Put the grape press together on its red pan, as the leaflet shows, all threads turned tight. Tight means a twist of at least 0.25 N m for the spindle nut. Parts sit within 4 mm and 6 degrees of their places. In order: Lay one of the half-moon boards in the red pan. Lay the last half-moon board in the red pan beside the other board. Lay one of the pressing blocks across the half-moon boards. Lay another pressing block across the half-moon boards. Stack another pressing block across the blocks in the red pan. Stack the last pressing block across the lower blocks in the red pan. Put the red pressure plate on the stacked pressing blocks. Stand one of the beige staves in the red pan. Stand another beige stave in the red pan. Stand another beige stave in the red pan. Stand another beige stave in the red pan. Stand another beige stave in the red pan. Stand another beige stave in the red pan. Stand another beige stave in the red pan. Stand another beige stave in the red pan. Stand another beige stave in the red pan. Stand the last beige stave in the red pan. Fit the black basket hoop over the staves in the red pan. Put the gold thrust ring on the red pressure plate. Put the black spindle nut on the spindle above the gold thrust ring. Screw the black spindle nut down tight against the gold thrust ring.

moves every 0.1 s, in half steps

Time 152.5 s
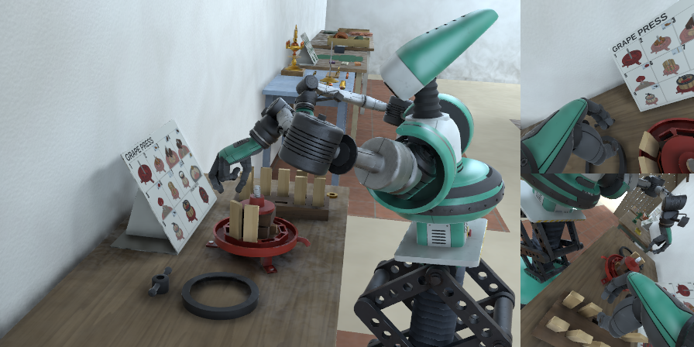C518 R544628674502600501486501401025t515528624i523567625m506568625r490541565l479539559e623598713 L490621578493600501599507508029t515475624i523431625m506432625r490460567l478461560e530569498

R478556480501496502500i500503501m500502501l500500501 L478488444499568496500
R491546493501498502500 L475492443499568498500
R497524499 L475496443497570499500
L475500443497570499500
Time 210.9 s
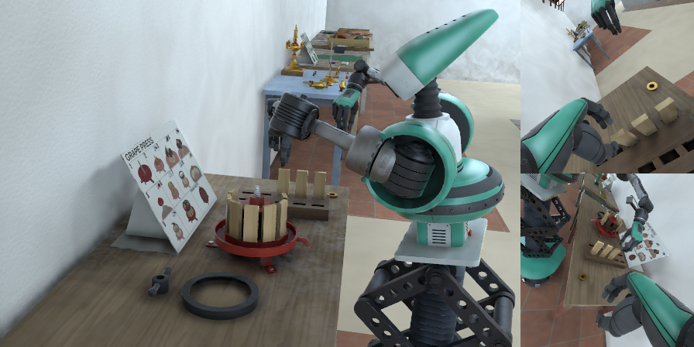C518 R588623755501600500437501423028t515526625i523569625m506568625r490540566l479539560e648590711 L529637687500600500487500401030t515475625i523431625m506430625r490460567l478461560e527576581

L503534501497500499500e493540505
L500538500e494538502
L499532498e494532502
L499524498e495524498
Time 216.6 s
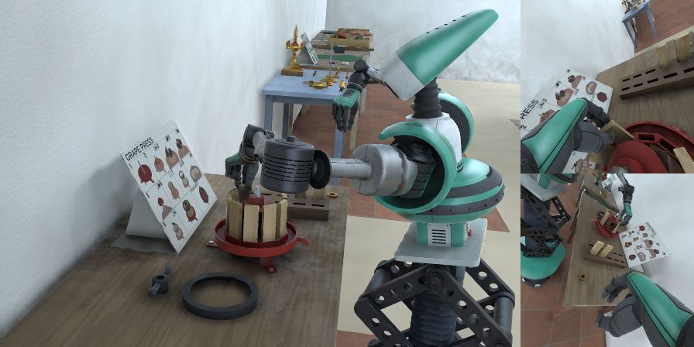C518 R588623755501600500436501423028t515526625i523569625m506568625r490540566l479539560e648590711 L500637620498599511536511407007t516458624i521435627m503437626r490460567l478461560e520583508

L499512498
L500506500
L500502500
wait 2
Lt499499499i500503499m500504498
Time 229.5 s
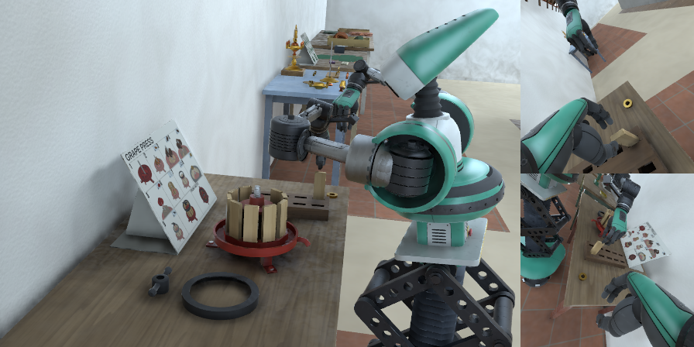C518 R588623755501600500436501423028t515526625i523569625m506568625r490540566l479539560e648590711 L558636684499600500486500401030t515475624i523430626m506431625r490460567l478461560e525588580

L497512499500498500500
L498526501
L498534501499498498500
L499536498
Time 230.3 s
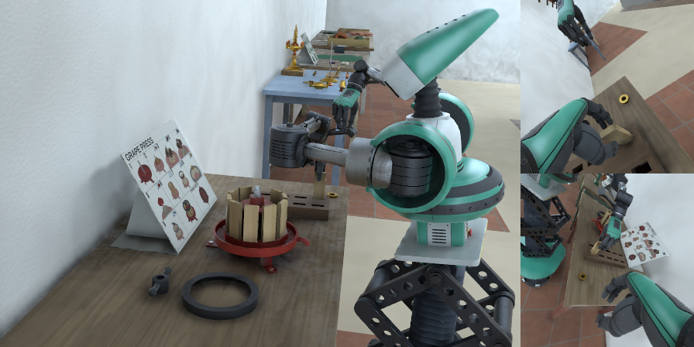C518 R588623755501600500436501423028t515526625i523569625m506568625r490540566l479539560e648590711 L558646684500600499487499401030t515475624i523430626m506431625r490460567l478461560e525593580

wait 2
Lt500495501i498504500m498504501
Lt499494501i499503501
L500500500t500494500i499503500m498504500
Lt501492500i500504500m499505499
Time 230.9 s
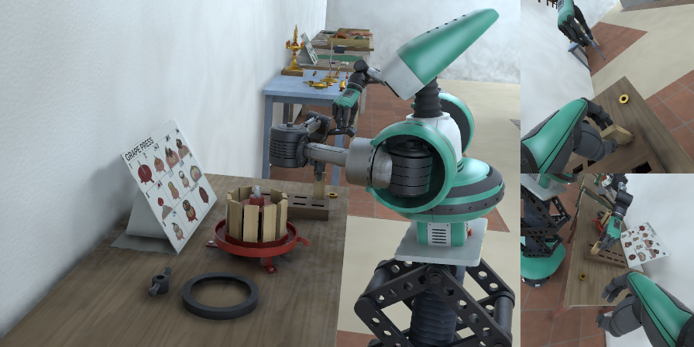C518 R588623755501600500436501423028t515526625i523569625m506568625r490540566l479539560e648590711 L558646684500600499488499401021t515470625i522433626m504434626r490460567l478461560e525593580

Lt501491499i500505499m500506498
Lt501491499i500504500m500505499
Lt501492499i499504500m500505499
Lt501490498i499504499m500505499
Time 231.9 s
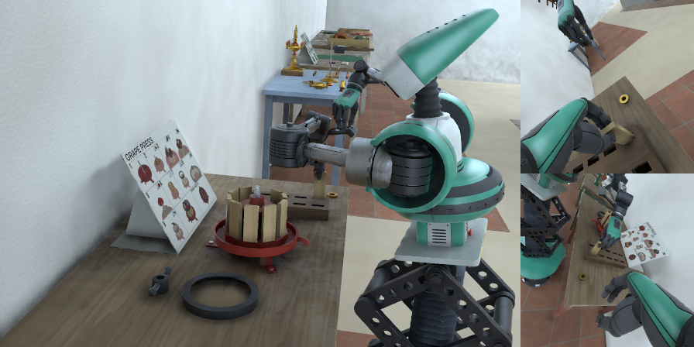C518 R588623755501600500436501423028t515526625i523569625m506568625r490540566l479539560e648590711 L558645683500600499488499401007t516461625i522438626m504439626r490460567l478461560e525593580

L499452498e499472498
L495448493
L488458485
L473472465500502500500
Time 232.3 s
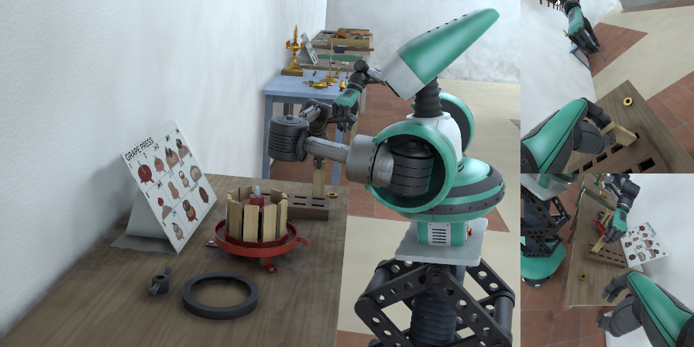C518 R588623755501600500436501423028t515526625i523569625m506568625r490540566l479539560e648589711 L556636681500600500487500401007t516461625i521438626m504439626r490460567l478461560e524588578

L456478444
L442482427500502500500
L433486416e463494409
L428488407498504501500
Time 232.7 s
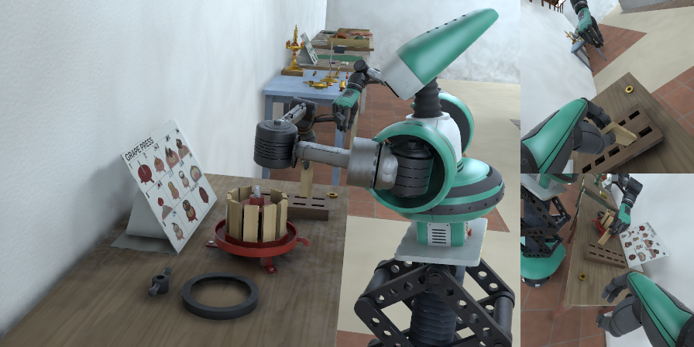C518 R588623755501600500436501423028t515526625i523569625m506568625r490540566l479539560e648590711 L543632665499600500486500401007t516461625i521438626m504439626r490460567l478461560e516588563

L425488404
L424490402497504499500
L424492402
L425494404499504498500e498508401
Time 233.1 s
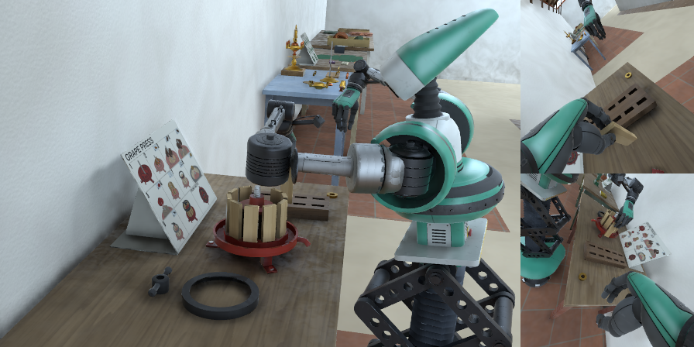C518 R588623755501600500436501423028t515526625i523569625m506568625r490540566l479539560e648590711 L527630645500600500484500401007t516461625i521438626m504439626r490460567l478461560e512590541

L428496407e505504409
L436496417498504501500
L444498429
L456506444
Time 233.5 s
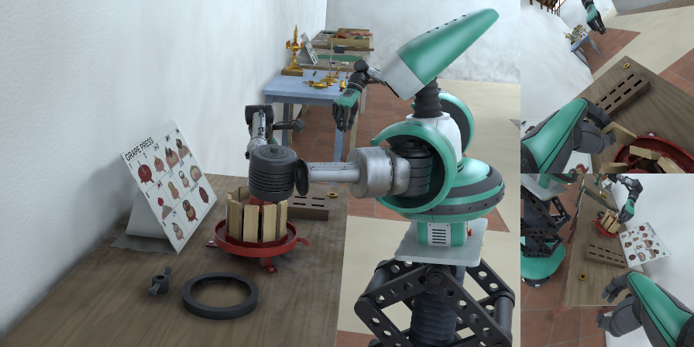C518 R588623755501600500436501423028t515526625i523569625m506568625r490540566l479539560e648590711 L514630628500600500481500402007t516461625i521438626m504439626r490460567l478461560e514592524

L466508459
L481506477
hold
hold
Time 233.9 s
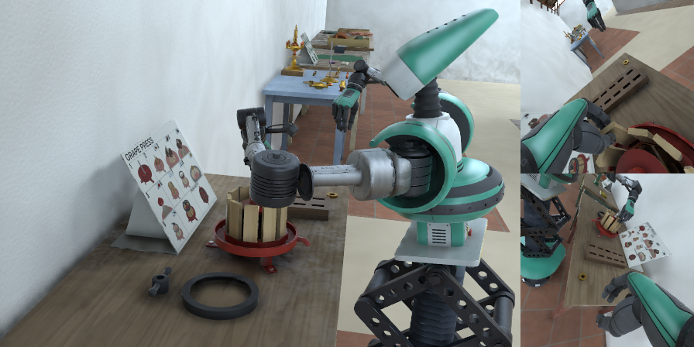C518 R588623755501600500436501423028t515526625i523569625m506568625r490540566l479539560e648590711 L511631624500600499481499402007t516461625i521438626m504439626r490460567l478461560e515593519

hold
hold
L499500498500502500500
L499502496502504499500
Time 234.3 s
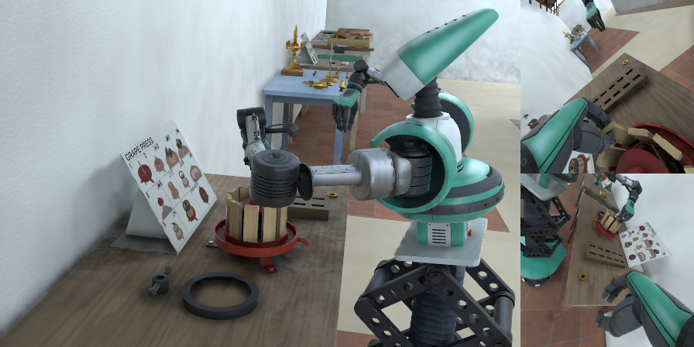C518 R588623755501600500436501423028t515526625i523569625m506568625r490540566l479539560e648590711 L511631624500600499480499402007t516461625i521438626m504439626r490460567l478461560e515593519

L497506492504504499500
L497506491504506501500
L498506490504506501500
L500508494
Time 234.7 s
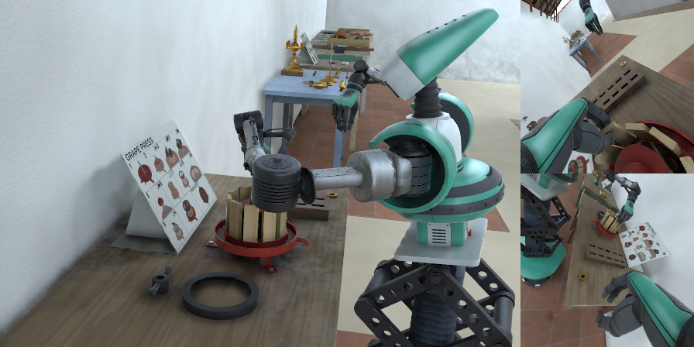C518 R588623755501600500436501423028t515526625i523569625m506568625r490540566l479539560e648590711 L510632622500600502477502403007t516461625i521438626m504439626r490460567l478461560e516595517

L499508496502502499500
L500508500
L500508500
L502510499
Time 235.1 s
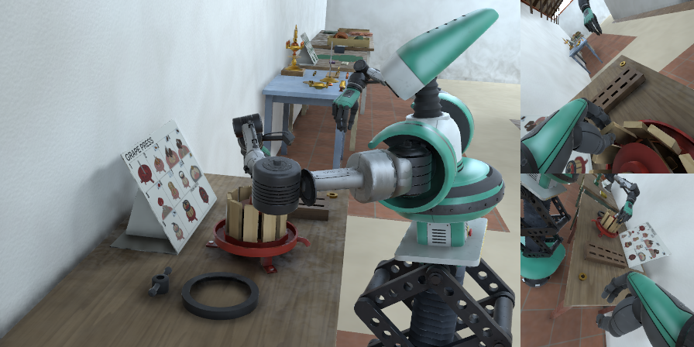C518 R588623755501600500436501423028t515526625i523569625m506568625r490540566l479539560e648590711 L510634622500600503476503403007t516461625i521438626m504439626r490460567l478461560e516596516

L500512500
L500512500
L500510500
L500510500
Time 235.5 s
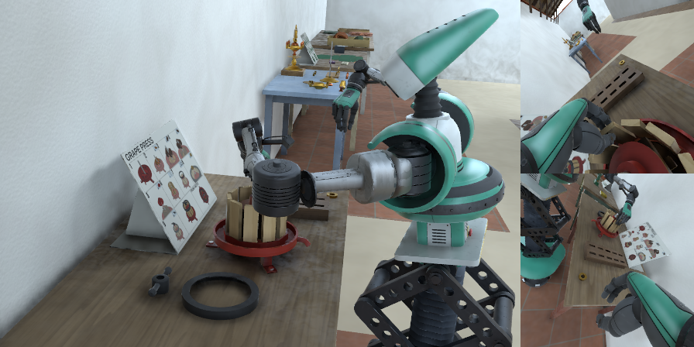C518 R588623755501600500436501423028t515526625i523569625m506568625r490540566l479539560e648590711 L510637622500600503476503403007t516461625i521438626m504439626r490460567l478461560e516597516

L500510500
L502508499
hold
hold
Lt498495498
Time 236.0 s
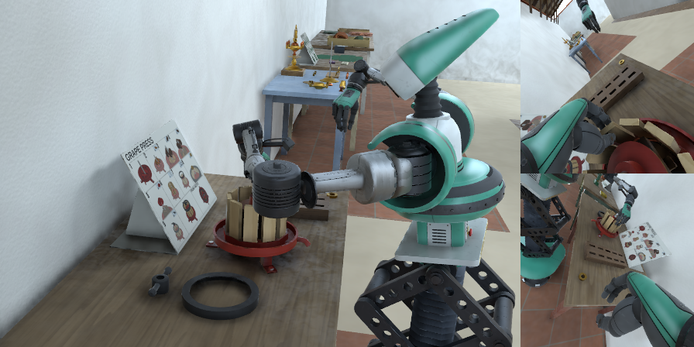C518 R588623755501600500436501423028t515526625i523569625m506568625r490540566l479539560e648590711 L511638622500600503476503403007t516461625i521438626m504439626r490460567l478461560e516597516

Lt499498499i500503499m500503499
Lt500499500i500499500m500499500
Lt501500500
Lt501500500i500498500m500498500
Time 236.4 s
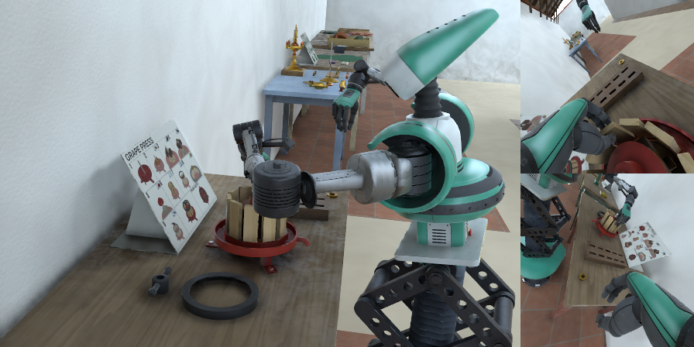C518 R588623755501600500436501423028t515526625i523569625m506568625r490540566l479539560e648590711 L511638622500600503476503403010t515463625i521437626m504438626r490460567l478461560e516598516

Lt500502500i500498500m500498500
L500500500t500503500i499496500m500496500
Lt500512499i500492500m501491500
L500494500i502494500m501493500
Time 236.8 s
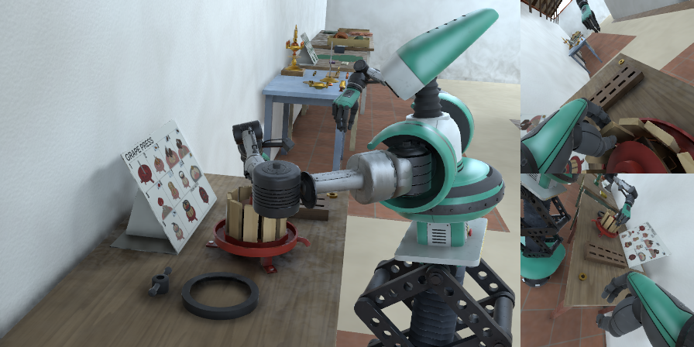C518 R588623755501600500436501423028t515526625i523569625m506568625r490540566l479539560e648590711 L510638622500600503476503403019t516467625i521433626m504433626r490460567l478461560e516598516

L499472498i502498500m502497500e498482501
L501444497t499503500i502502500m501502500
L502416499
L502402499
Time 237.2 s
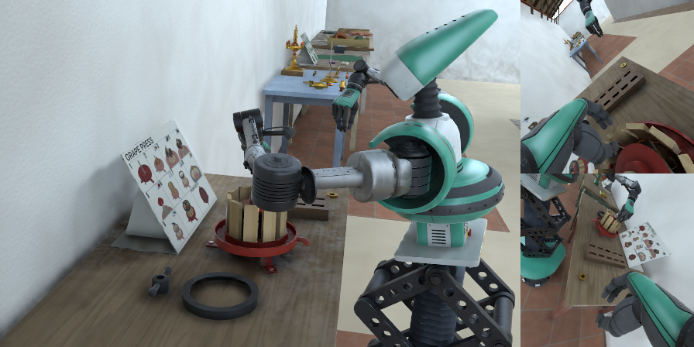C518 R588623755501600500436501423028t515526625i523569625m506568625r490540566l479539560e648590711 L511628622500600503476503403029t515475624i523431626m506431626r490460567l478461560e516593516

L500404500m501500500
L500416500e497464516
L500440500e498470513
L500462500
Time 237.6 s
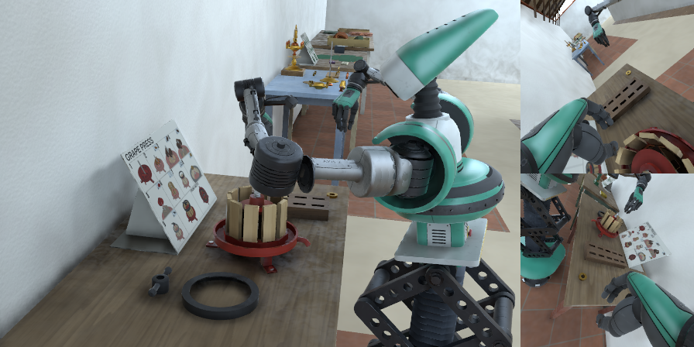C518 R588623755501600500436501423028t515526625i523569625m506568625r490540566l479539560e648590711 L510611622500600503476503403029t515475624i524432626m507432626r490460567l478461560e515586519

L500482500
L500494500
hold
hold
B498502500
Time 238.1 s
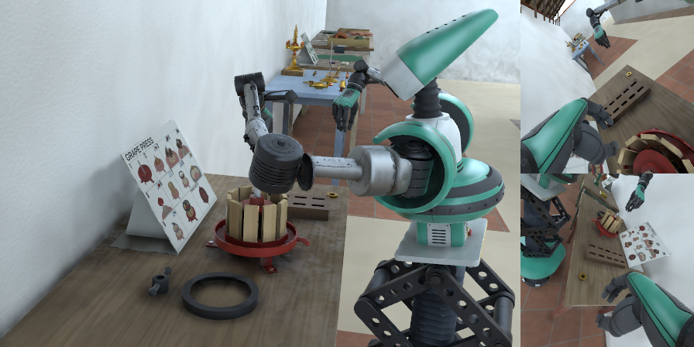C518 R588623755501600500436501423028t515526625i523569625m506568625r490540566l479539560e648590711 L511609622500600503476503403029t515475624i524432626m507432626r490460567l478461560e515586519

B493507500
B486515500
B479522499
B473529499
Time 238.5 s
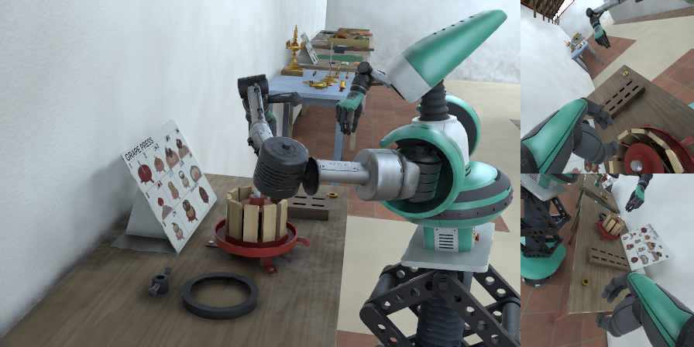C518 R590624748501600500436501423028t515526625i523569625m506568625r490540566l479539560e650590704 L513609616500600502476502403029t515475624i524432626m507432626r490460567l478461560e518586512

B469534499
B465538499
B463540499
B462540499
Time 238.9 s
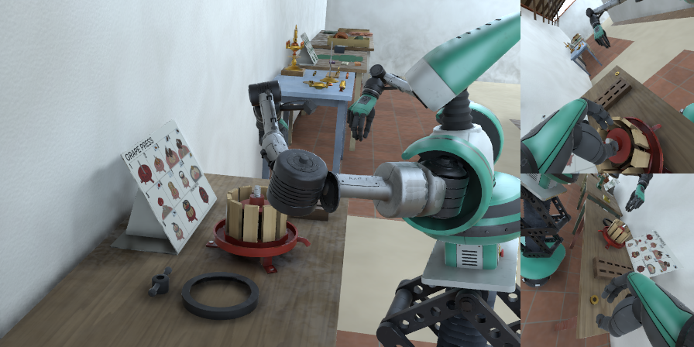C518 R599623724501600500436501423028t515526625i523569625m506568625r490540566l479539560e657590684 L521609592500600503476503403029t515475624i524432626m507432626r490460567l478461560e524586492

B464539499
B467536500
B471531500
B477524499
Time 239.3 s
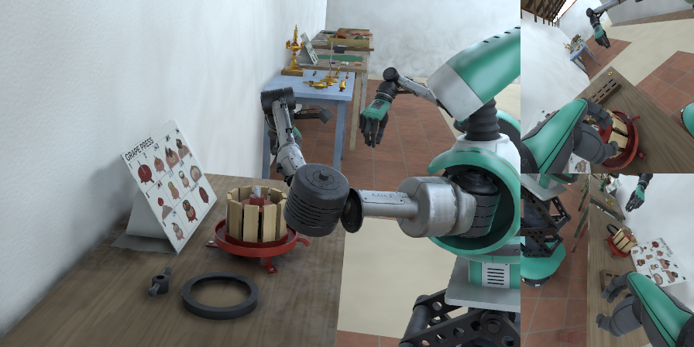C518 R605623705501600501436501423028t515526625i523569625m506568625r490540566l479539560e664590664 L527608573500600503476503403029t515475624i524432626m507432626r490460567l478461560e531586473

B484518499
B491510500
hold
hold
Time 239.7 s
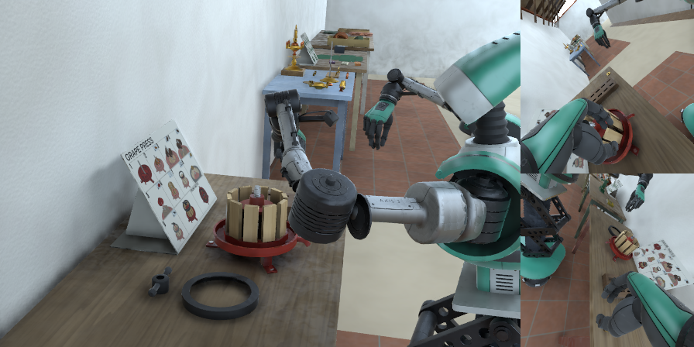C518 R607623701501600501436501423028t515526625i523569625m506568625r490540566l479539560e666590658 L529609569500600503476503403029t515475624i524432626m507432626r490460567l478461560e533586466

hold
hold
hold
hold
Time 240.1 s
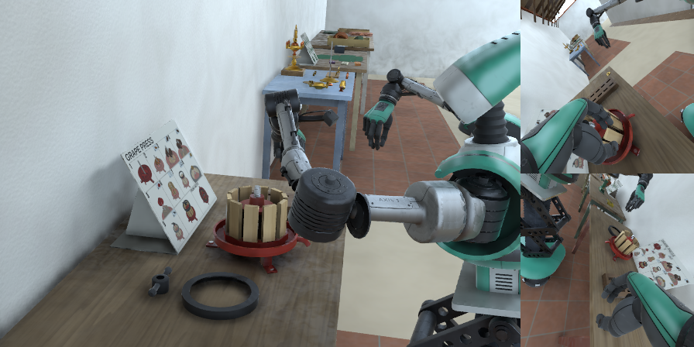C518 R607623701501600500436501423028t515526625i523569625m506568625r490540566l479539560e666590658 L529608569500600503476503403029t515475624i524432626m507432626r490460567l478461560e533586466

hold
hold
R489504474499508498500t500494500i500505500m500505500 L482514485499490498500t500505500i500495500m500495500
R477510442497518499500t500489500i500510500m500511500 L461532467498478494500t500510500i500489500m500489500
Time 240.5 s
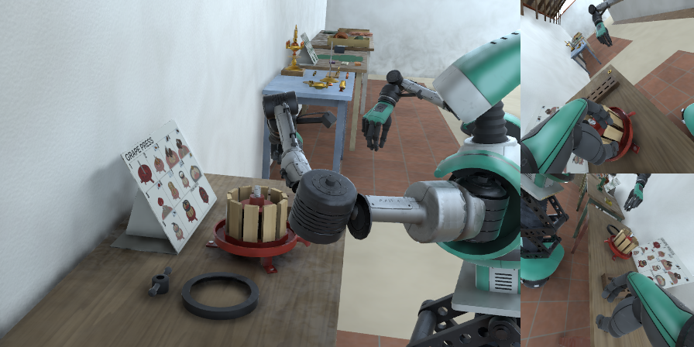C518 R605624698502600500433502426033t515523625i523571625m506571625r490540566l479539560e668590657 L526611568501600502480502402034t515478624i524429626m507429626r490460567l478461560e533586465

R464514413497526499500t500484500i500515500m500516500 L442550451499466492500t500515500i500485500m500485500
R456520395497532497500t500483500i500517500m500517500 L428562441498460490500t500517500i500483500m500483500
R450524384495536498500 L422568437498456488500
R449526382493538498500 L419572436500454487500e524518449
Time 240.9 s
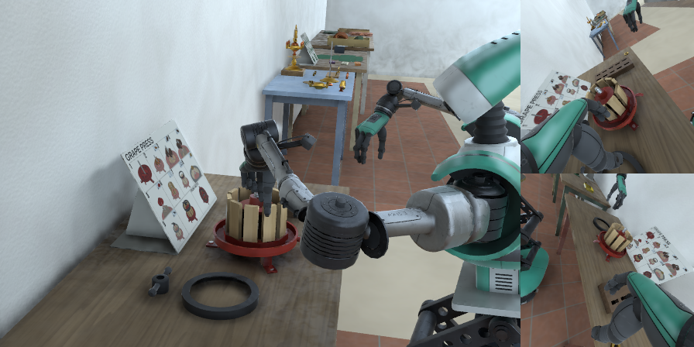C518 R595629676504600498417502444070t515505625i523590625m507589625r490540566l479539560e680592653 L511624555509600502510502401070t515495625i524411626m507410626r490460567l478461560e537591455

R448524380494538500500 L419572434500454489500
R450524380494536500500 L419570434501454491500
R448524380494536500500 L419572434503454490500
R446526381494538500500 L419572434503454490500
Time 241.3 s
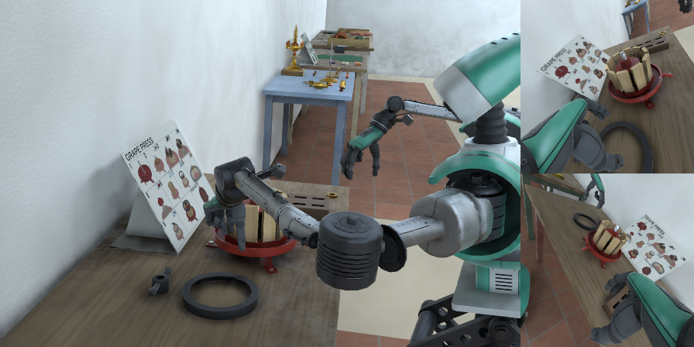C518 R584634651505600493405502468072t515503625i523590625m507590625r490540566l479539560e686592650 L494639542515599508543501410072t515497624i524410626m507410626r490460567l478461560e541595446

R446526381492538501500 L421574433505454490500
R446526381492538501500 L421572435505454490500
R446526381492536501500 L430568440505458492500e507510491
R445526382494536502500 L439562448504464494500
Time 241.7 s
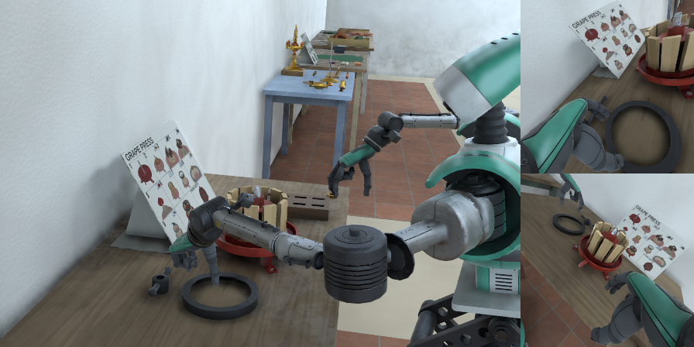C518 R574639630503599488400502491072t515503625i523590625m507590625r490540566l479539560e680592653 L480653530519597516567499426072t515497624i524410626m507410626r490460567l478461560e544599443

R443526382494536502500 L452550460503472497500
R443526382492538503500e384510531 L467540474504482499500
R443526384492538503500e359510521 L483522487502490499500
R442524387494538502500e336512506 L494508496
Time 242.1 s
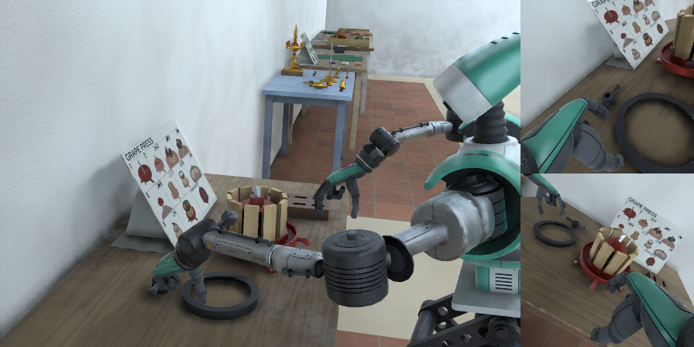C518 R562645605498599484402501519072t515503625i523590625m507590625r490540566l479539560e655594659 L472661524518596521577499436072t515497624i524410626m507410626r490460567l478461560e544601443

R440526388494538502500e325522487
R436526389494538502500e321524463
R436526389492538503500
R435528390495538504500
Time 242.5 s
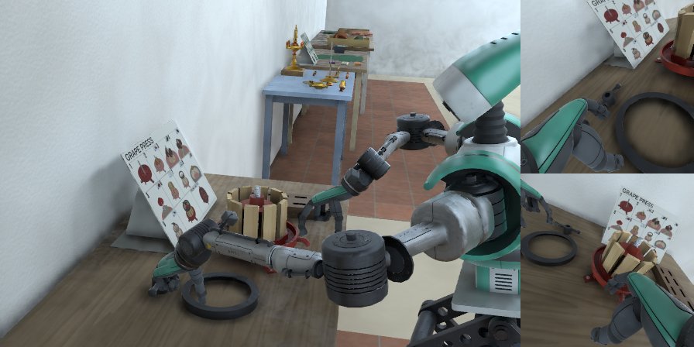C518 R548651582492598482411501545072t515503625i523590625m507590625r490540566l479539560e619599653 L472662524518596521577499437072t515497624i524410626m507410626r490460567l478461560e544601443

R430526394495538504500e358534400
R427526397495538504500e377530389
R422524409495536504500e402528389
R418522426495532504500e426524395
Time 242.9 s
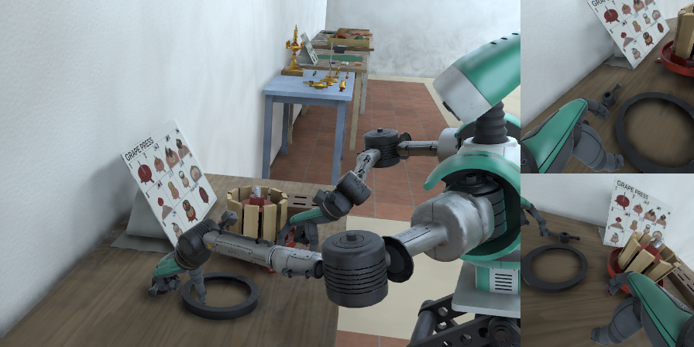C518 R529657559483597483428500569072t515503625i523590625m507590625r490540566l479539560e592606630 L472662524518596521577499437072t515497624i524410626m507410626r490460567l478461560e544601443

R420516456497524503500e452514421
R427512486499516503500e473506450
R426508514499510503500e486500473
R427506527499506503500e492498484
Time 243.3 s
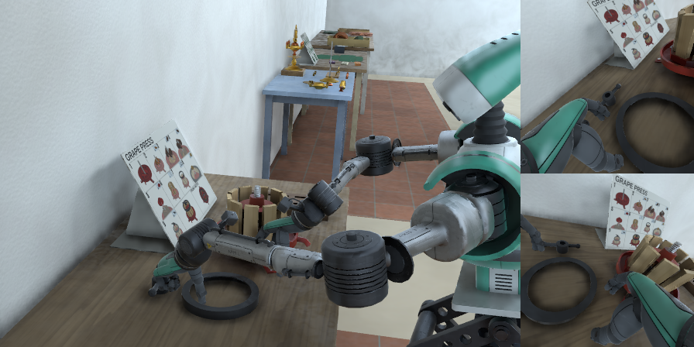C518 R513660556480597484436500577072t515503625i523590625m507590625r490540566l479539560e585608617 L472661524518596521577499437072t515497624i524410626m507410626r490460567l478461560e544601443

R439512526499504503500e496500489
R458516519
R481512511
R494504506
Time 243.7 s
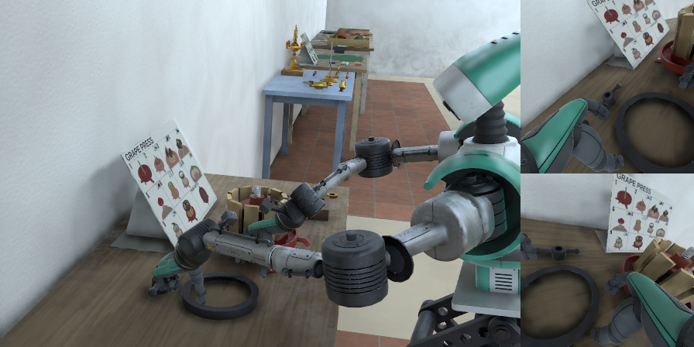C518 R506662559479596484437500578072t515503625i523590625m507590625r490540566l479539560e584608615 L472662524518596521577499437072t515497624i524410626m507410626r490460567l478461560e544601443

hold
hold
R501514502500502500500 L502512499
R501528502501502502500 L503528501
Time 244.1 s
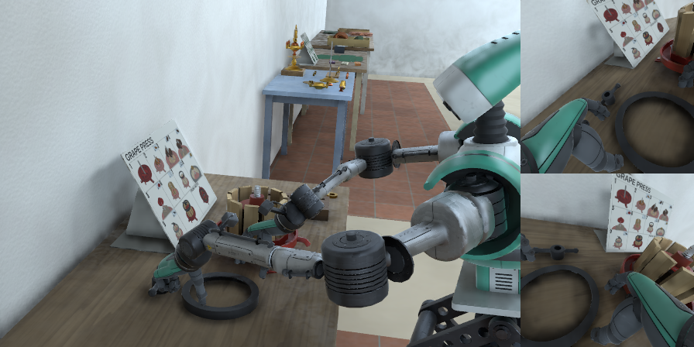C518 R506664560479596484438500579072t515503625i523590625m507590625r490540566l479539560e584609615 L473663524518596521577499437072t515497624i524410626m507410626r490460567l478461560e544601443

R503534501 L501536502
R501532502 L500534500503500501500
R501530502 L500530500
R500524500 L500522500
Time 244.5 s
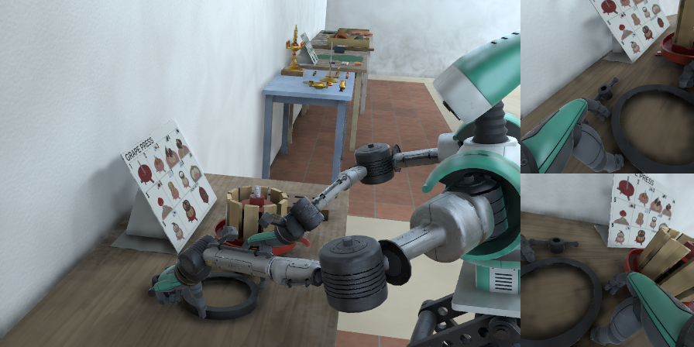C518 R506671560478596484438499578072t515503625i523590625m507590625r490540566l479539560e585613614 L472670524518596522577500437072t515497624i524410626m507410626r490460567l478461560e544604444

L500512500
hold
R502500499
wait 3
R496500495m499500500 L506500504
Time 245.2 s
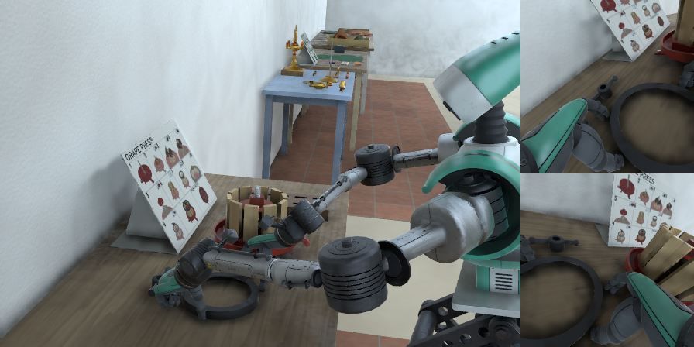C518 R506672560478596484438499578072t515503625i523590625m507590625r490540566l479539560e585613614 L472671524518596522577500437072t515497624i524410626m507410626r490460567l478461560e544604444

R490500491 L510500511m499500499
R488500485 L514498514
R486502486 L514498514
R487500488 L514500514i501500499
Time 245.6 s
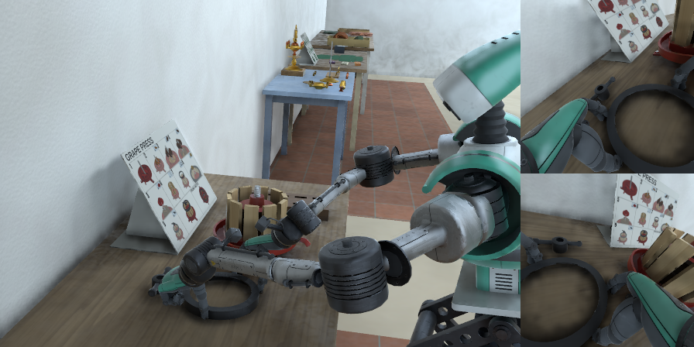C518 R504672558478596485438498579073t511503624i523591625m506590625r490540566l479539560e584614611 L474671526517596522578500437072t512496624i522409626m506410625r490460567l478461560e544604444

R489500487t504500500i501499500 L514500516t504500500
R488500485t506505501i502496501m501497500r500500499l500500499 L514500516t506501500
Rt507510501i502494501m501495500r500500497l501500497 L514500516t508501500i503503500
R491500486 L514500516t510501501m501500501
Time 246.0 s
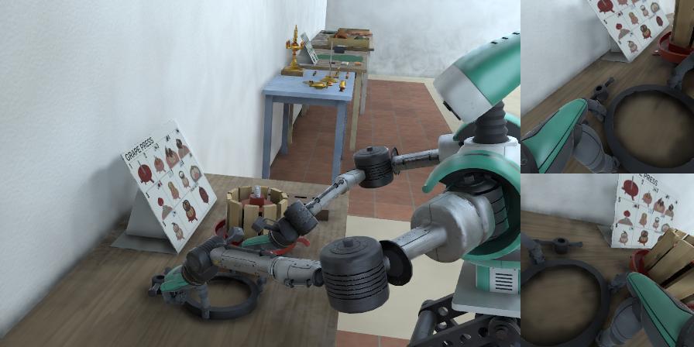C518 R502672558479597485439499579072t506503624i520592625m506588625r490540565l479539558e583614609 L475671527517596521578500438073t508497623i520407624m506410625r490460567l478461560e544604444

R493502488t509509501r500500497l501501497e494494489 Lt512500501i505505501
Rt510506501i504495500m499500500r500500497l501500497 Lt513500501i506505501
Rt510504501i504495500m500501500r500500497l500500498 Lt514500501i507506501
R494496489t510501501i504496500m500502500l500501498 L512496517t515499501
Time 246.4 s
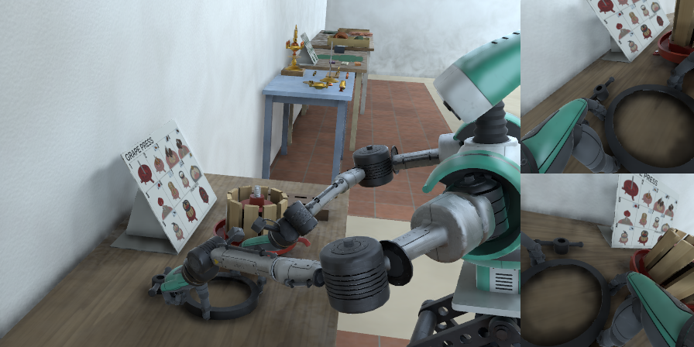C518 R502672557479597485439499579071t505504623i520593625m506586625r491540561l479539555e583613609 L475671526517596521578500438074t509497624i521407625m507410626r490460567l478461560e544604444

R494476489r499501499l499501500 L513476519t516499501i505507502
R494452489t510500502i504497501m500502500r499501500 L513452519t516499500i506507501
R496422489m500502500r500501502l500500502 L514426521t516498500i506507501
R497406491l501499502e491458505 L516412522t507496501i503503501m500501500r500500499l501500499e499472496
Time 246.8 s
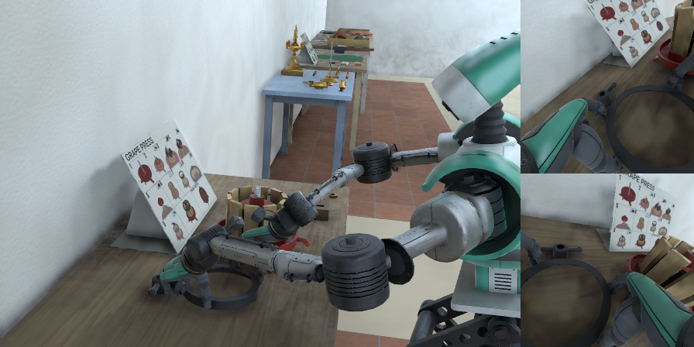C518 R502664558479597485439499579073t503503623i519594625m506589625r490541561l478540555e582610610 L475663527516596521578500438075t512499624i522409625m507410626r490460567l478461560e545602442

R498398494t512502501i504495501r500500502l501499502e493452509 L518402527t504491501i501504500m500504499r500500497l501500498e497468499
R498398501499496503500t512507501i504493501m500497500e496454512 L520404531501502497500t504489501l501500497
R501400508t511512501i504490501m500494500r500500498l500501499e500456517 L519404536t506491501r500500497
R504400516t511514501i504488501l500500498 L522404543t507494501i504505501r500500497l501500497
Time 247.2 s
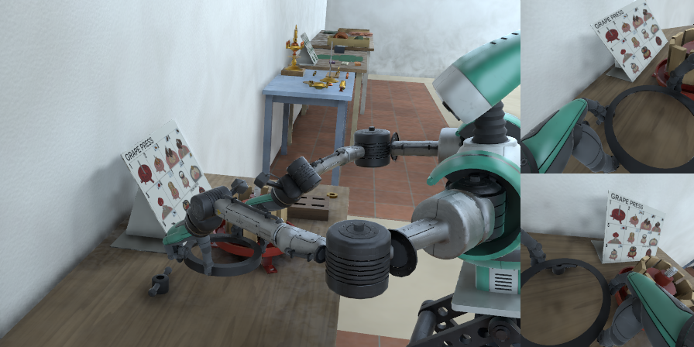C518 R503645560479597485439499579071t504505623i519594625m506587625r490541562l479540557e582601614 L476644530516596521579500438071t507495624i519406625m506413625r490460564l479461557e544596442

R507404525t511509502i504490501m500498500r500500497l501501498 L525406553t508497501i504505501m500499500r500500497
R510408535499494503500t511505502i504492501m500501500r500500497l501501498 L528412560501502497500t508499501i504505501r500500497l500500498
R513418547t511502501m500503500l500501498 L531420569t509500501i504505501m500498501r500499498l500499499
R515428558498494501500t510501501i504493501m501503500r500501498e528468549 L534430581502502499500t509500501i504504501r500499500
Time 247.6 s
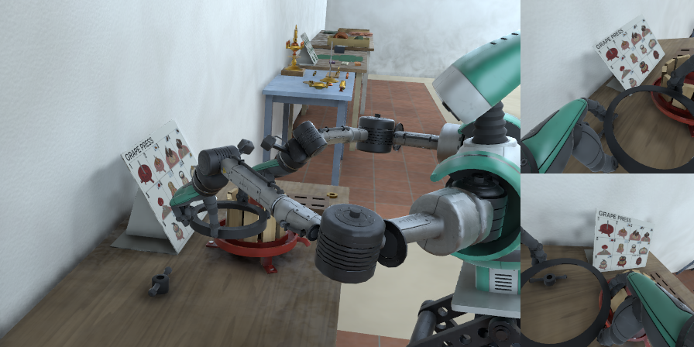C518 R505629568479597485438499579070t505505624i519595625m506585625r490541559l479541554e585594622 L478628537517596521579500439071t506495624i519406625m506412625r490460561l479461555e541592447

R518440568498492501500t510501501i504494501m501503500r500501500e538474559 L537444591502500499500l500499501
R521452575499492503500t510500501r500500502l500499501e543484561 L539456596t509497501i504505501m500501500
R523468581499492503500m500502500r500500503l500499502e550496563 L542470600502500499500t509493501i504507500m500503499r500499499l500500499
R524478583t510501501m500501500l501499503e553500559 L544480603502500499500t509492501r500499498l500500498
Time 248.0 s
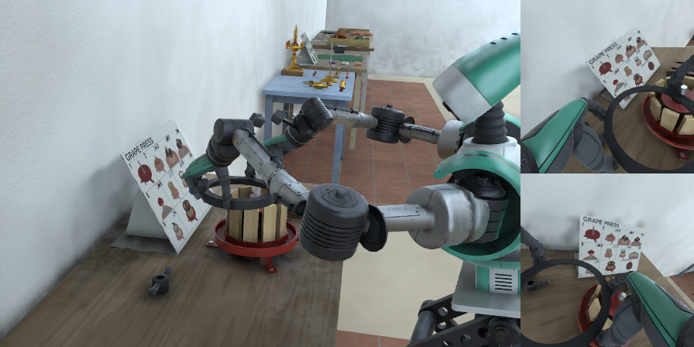C518 R511618587480597484436499577073t505504624i519595625m506588625r490541560l478540554e595591635 L484617556516596522581500441072t506496624i519406625m506412625r490459561l479460555e536588457

R524486583499494503500t510502501e559504557 L544488603502500499500i504507501r500500497
R524492583498492501500t510503501i504494501m500499500l501500500e559508551 L542494604502500499500t509496501i504506501r499499497l500499498
R522500584498492501500r500500499l500501499e562510548 L542500604502500499500t509498501i504505501m500499500r499499499
R522510584e564512543 L543512601502500499500t510499501m500498501r500500501l501500500e486490573
